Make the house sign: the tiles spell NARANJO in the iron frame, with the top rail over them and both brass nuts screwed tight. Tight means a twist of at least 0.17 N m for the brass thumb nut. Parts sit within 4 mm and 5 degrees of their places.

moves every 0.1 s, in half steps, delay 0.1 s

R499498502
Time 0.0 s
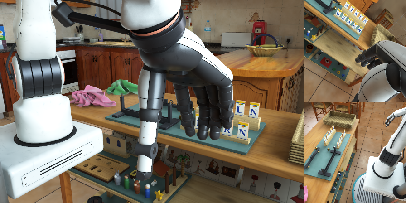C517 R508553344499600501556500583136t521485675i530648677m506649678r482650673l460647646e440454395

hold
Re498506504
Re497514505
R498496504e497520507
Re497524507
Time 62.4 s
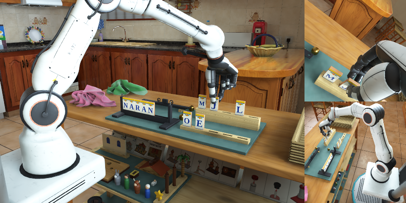C517 R567583515500600500556500583012t521549677i533582678m509583678r486557594l470556585e464485442

Rt500505500i500494500m500494500
Rt501500500i500498500m500494500
Rt501503499i500498499m500499499
Rt501508497i499497498m499499498r500500498l501500498
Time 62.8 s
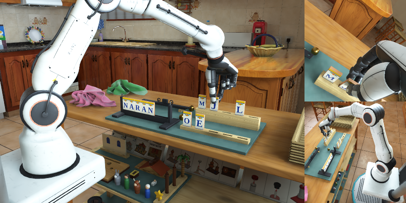C517 R567583515500600500556500583006t521551677i534578679m509577679r486557594l470556585e464485442

Rt501512496i499495498m499498498r500500496l501501496
R496486498t501511497m499496498r500500496
R496466498m500495498r500500496l501501496
R487450489i499494498r500500496l501501497
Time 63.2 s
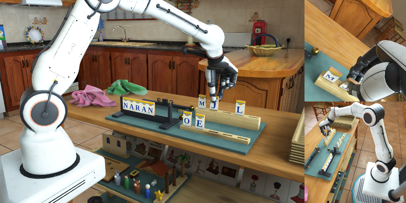C517 R567581515500600500556500583004t521553676i534578678m509579678r486557589l470557581e463485442

R471450473r500500496l500501497
R443460470r499501496l500500497
R415480483r499501496l500501497
R397496501
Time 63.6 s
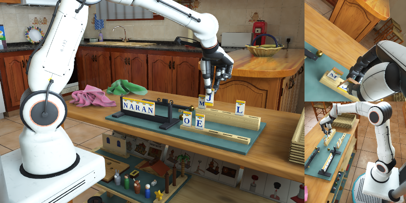C517 R558572510500600500557499582004t521553677i534578678m509579678r486558584l470558576e455480438

R390504515r500501497l500501497
R390506520
R392506521r500502498l500501498
R393506519
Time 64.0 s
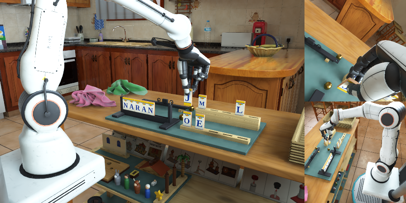C517 R535573513501600500557499582004t521553677i534578678m509579678r486559581l469559573e439474432

R397510515
R411516504r499502499
R432524489
R450528480
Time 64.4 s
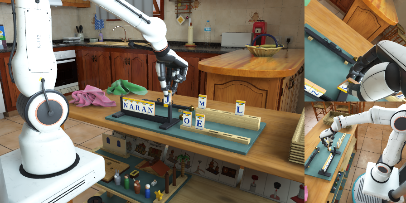C517 R515576515501600500557500582004t521553677i534578678m509579678r486561580l469560572e426472426

R465528476
R476520481
R487510489
hold
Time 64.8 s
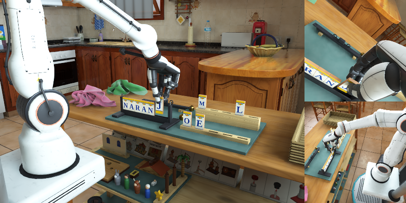C517 R507581511501600500556500583004t521553677i534578678m509579678r485561580l469560572e421472422

hold
hold
hold
R501500498
hold
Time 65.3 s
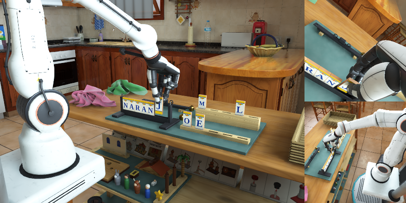C517 R507581511500600500556500583004t521553677i534578678m509579678r485561580l469560572e421472422

R501500498
R501500498
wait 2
R496508498503502499500
R494516499505506498500
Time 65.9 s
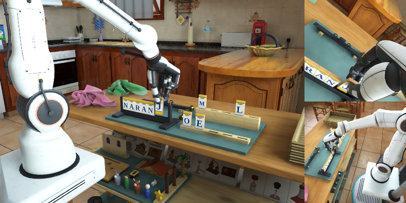C517 R508582511500600500556500583004t521553677i534578678m509579678r485561580l469560572e421472422

R496520500
R498520499
R498518499
R495514502
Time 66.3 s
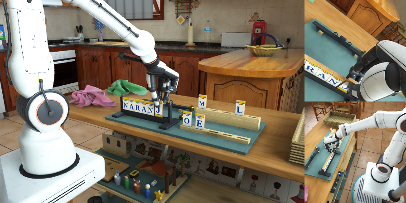C517 R507586511501600502558498581004t521553677i534578678m509579678r485561580l469560572e421472422

R494510504
R494508504
hold
hold
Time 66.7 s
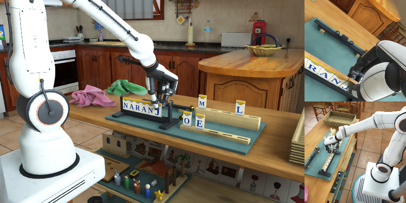C517 R506589512501600502558498581004t521553677i534578678m509579678r485561580l469560572e422472423

R498500499
hold
Rt501507498i499496499m500497499
Rt500502499i500499499m500499499
Rt500499500i500501500m500501500
Rt500499500
Rt500498500i500502500m500502500
R501500498t500498500i500503500m500503500
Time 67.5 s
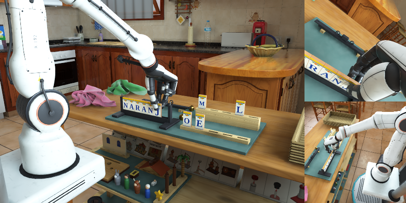C517 R506589512501600502558498581007t521551677i534579678m509580678r485561580l469560572e422472423

Rt500495500i500507500m500506500r500499502l500499502
Rt501494500i500509500m500508500r500500505l500500504
Ri500506500r500499506l500498505
Rr500499504l502497508
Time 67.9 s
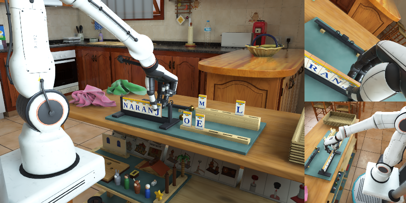C517 R506589512501600502558498581021t521546677i534587678m509588678r485561583l468559575e422472423

Rt500499500r501496506l502497505
Rr500498507l501498504
R500496500r500498505l500500503
R500478500r500500503l500500503
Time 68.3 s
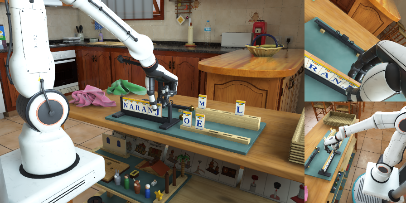C517 R506589512501600502558498581023t521544677i534588678m509589678r486557591l470555582e422472423

R501456498500498500500
R514432489497496501500
R530424479495496502500
R553446464
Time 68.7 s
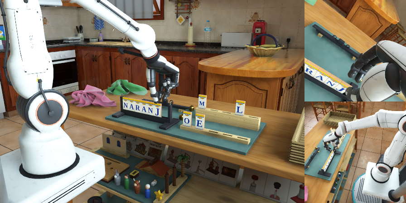C517 R508578511501600501557499582023t521544677i534588678m509589678r486557593l469556585e419472420

R575474450
R586496442m500499500
R583510443
R575530447
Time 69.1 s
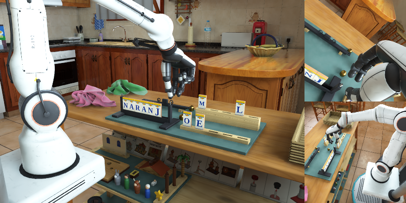C517 R523573500500600500556500583023t521544677i534588678m509589678r486557593l469556585e423472423

R564548455
R536560475
R511562492499500497500
R498556499
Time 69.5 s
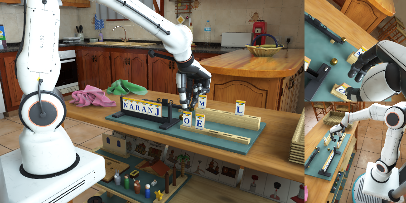C517 R535584493499600500556501583023t521544677i534588678m509588678r486557593l469556585e434473427

R496542500
R497522501
R498506499
hold
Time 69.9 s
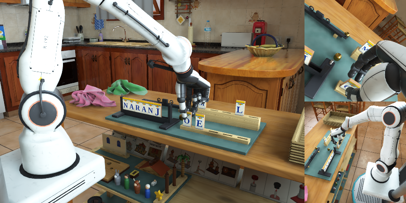C517 R534592493500600500556500583023t521544677i534588678m509588678r486557593l469556585e438474429

hold
Rt500503500i500497500m500497500
Rt500505500i500494500m500495500
Rt500505500m500495500
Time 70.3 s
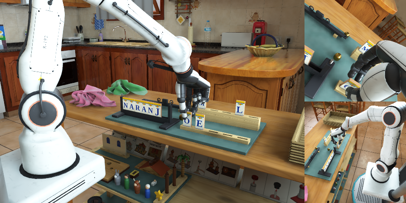C517 R534591492500600500556500583020t521546677i534587678m509587678r486557593l469556585e438473429

Rt500505500i500494500m500495500
Rt500504500i500494500m500495500
Rt500504500i500494500m500495500
Rt500505500i499493500m500494500
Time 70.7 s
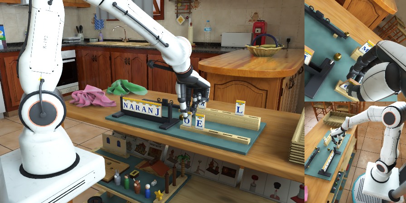C517 R534591493500600500556500583007t522551677i534579679m509580678r486557593l469556585e438473429

Rt499500500i499499500m500498500
R498500499t500505498i499497498m499499498l501500499
Rt501510497i499496498m499498498r500501497l501500497
R498496499t501512496i499494498m499496498r500500496l501501496
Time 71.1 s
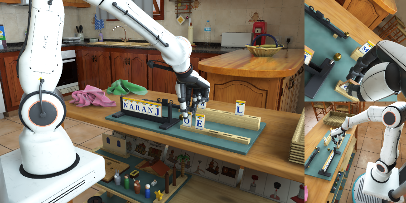C517 R534591493500600500556500583005t521552677i534577678m509578678r486557593l470556584e438473429

R500480500m500495498r500500496l501501496
R500458500r500500496l501501496
R498432499r500500496l501501497
R498412499r500501496l500501497
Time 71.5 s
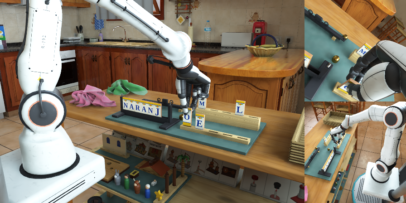C517 R534586493500600500556500583004t521553676i534577679m509578678r486557587l470557579e436473428

R498402499r499501496l500500497
R495402502r499501496l500501497
R475420515502500505500
R451438532505500509500r500501497l500501497
